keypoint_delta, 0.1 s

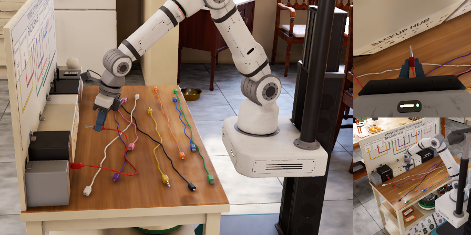R -227 632 1480, -27 96 5, 18 0 98, 14. Base. Camera 1471, 1 37 93, 100 -3 0

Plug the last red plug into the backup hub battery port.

R504501468503500501491501474 B500500500
